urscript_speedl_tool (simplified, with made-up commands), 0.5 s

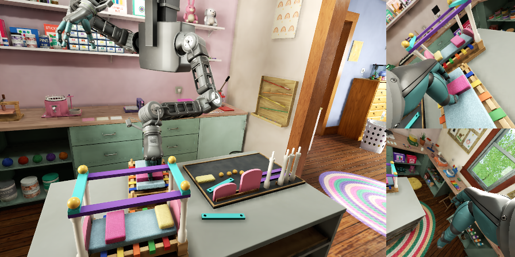R -448 -10 867, 0 100 0, -56 0 -83, 96, tips 15 -12 123, 21 106 124, 4 106 125, -13 107 122. L -128 406 632, 0 100 0, -28 0 96, 22, tips 15 -21 124, 15 -70 125, 6 -45 63, -10 -43 55. Base. Camera 507, 2 34 94, 100 -6 0

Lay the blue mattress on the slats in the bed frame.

right: speedl(in_tool([0.000, 0.000, 0.000, 0.00, 0.00, 0.00]), a=5)
right: rq_move(0)
right: set_thumb([0.000, 0.000, 0.000])
right: set_index([0.000, 0.000, 0.000])
right: set_middle([0.000, 0.000, 0.000])
right: set_ring([0.000, 0.000, 0.000])
left: speedl(in_tool([0.000, -0.004, -0.002, 0.00, 0.00, 0.00]), a=5)
left: rq_move(183)
left: set_thumb([0.000, 0.031, 0.005])
left: set_index([-0.002, -0.031, 0.005])
left: set_middle([0.000, 0.000, 0.000])
left: set_ring([0.000, 0.000, 0.000])
set_base([0.000, 0.000, 0.000])
